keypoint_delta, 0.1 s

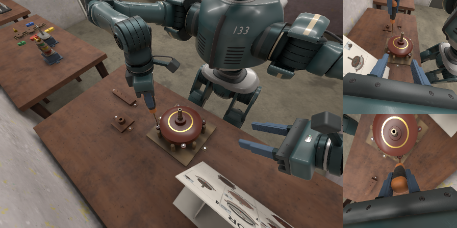R -99 380 324, -1 100 -1, 12 -1 -99, 29. L 162 351 171, -64 54 55, 68 7 73, 54. Base. Camera 623, -7 82 57, 100 8 0

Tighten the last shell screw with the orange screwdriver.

R500504498513499475484501535 L500500499 B500500500
